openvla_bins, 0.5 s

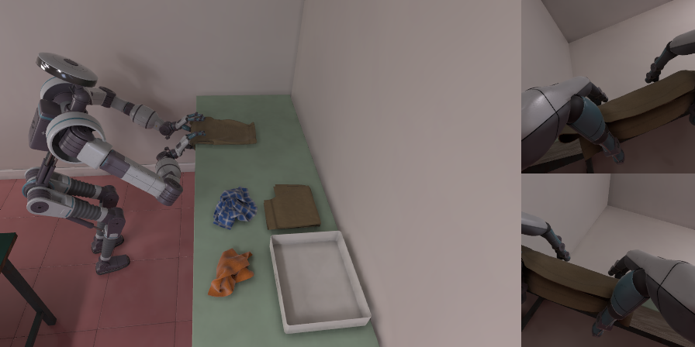R -389 -208 2203, 85 -10 51, 30 -71 -64, 113, tips 21 -8 154, 30 126 155, 6 126 155. L -411 -317 2318, 95 30 13, -31 71 63, 114, tips 21 9 153, 30 -126 155, 6 -126 154. Base. Camera 1371, 6 -72 -69

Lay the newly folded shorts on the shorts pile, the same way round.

124 121 122 128 127 127 223 128 130 128 128 123 128 128 125 128 124 122 122 128 127 127 223 128 126 128 128 133 128 128 133 128 128 128 128
